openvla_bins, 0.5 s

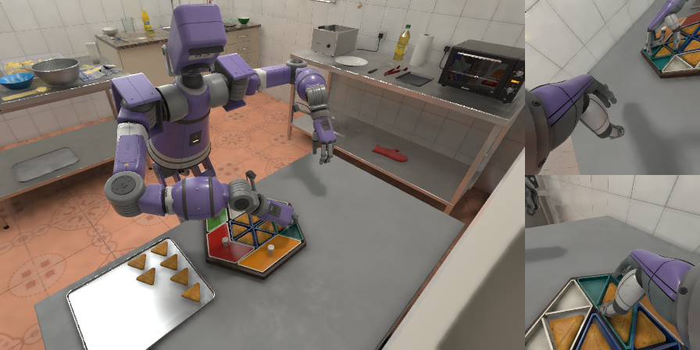R 65 145 921, 11 43 89, 96 19 -21, 40, tips 15 10 124, 15 86 125, 6 43 73, -10 40 65. L 215 -73 1059, -2 79 62, -35 -58 73, 50, tips 15 -15 125, 24 -79 126, 7 -79 125, -10 -40 66. Base. Camera 1602, 2 -79 -62

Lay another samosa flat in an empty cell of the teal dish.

110 123 112 123 137 137 106 128 128 128 128 127 128 128 128 129 128 128 128 128 128 128 128 128 128 131 128 128 128 128 128 128 128 128 128 128 128 128 128 128 128
